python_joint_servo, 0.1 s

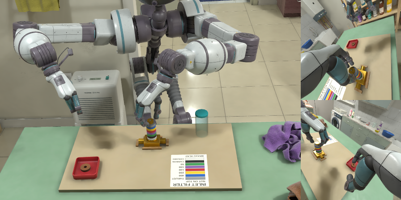R joints 2 105 46 98 110 -59 12, 734 -469 201, -3 23 -97, 98 18 1, 30, tips 24 24 133, 25 93 135, 8 54 93. L joints 130 15 -79 81 90 -67 3, 806 -192 144, -1 1 -100, -45 90 1, 37, tips 22 -29 153, 34 -86 154, 9 -86 154. Torso joints 273. Camera 2145 -396 1103, -83 13 -54, 20 98 -8
right.servo_j([0.030, 1.838, 0.804, 1.704, 1.919, -1.035, 0.203])
right.gripper.move(0.030)
right.move_thumb(0.024, 0.024, 0.133)
right.move_index(0.025, 0.093, 0.135)
right.move_middle(0.008, 0.054, 0.093)
left.servo_j([2.275, 0.255, -1.370, 1.406, 1.568, -1.164, 0.055])
left.gripper.move(0.037)
left.move_thumb(0.022, -0.029, 0.153)
left.move_index(0.034, -0.086, 0.154)
left.move_middle(0.009, -0.086, 0.154)
torso.move(0.273)

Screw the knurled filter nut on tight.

right.servo_j([0.027, 1.840, 0.803, 1.703, 1.919, -1.033, 0.202])
right.move_middle(0.008, 0.054, 0.092)
left.servo_j([2.288, 0.260, -1.393, 1.505, 1.314, -1.217, 0.545])
